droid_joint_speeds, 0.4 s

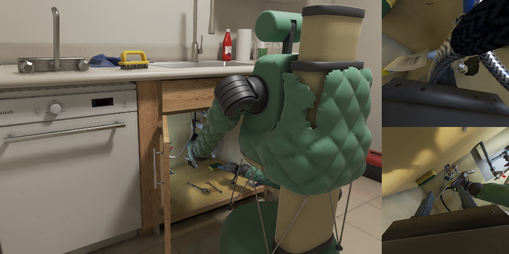R joints -13 12 -14 105 -30 -18 60, 666 -193 96, 96 8 -26, 1 94 33, 58. L joints 43 -9 -35 36 42 -35 -25, 990 -190 67, 50 -53 -69, 65 75 -10, 0. Torso joints 283. Base. Camera -736 931 906, 82 -50 -28, -52 -85 1

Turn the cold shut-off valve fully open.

[0.00, 0.00, 0.00, 0.00, 0.00, 0.00, 0.00, 0.47, 0.02, 0.01, 0.03, -0.03, -0.19, 0.08, 0.27, 1.00, 0.000, 0.000, 0.000, 0.002]
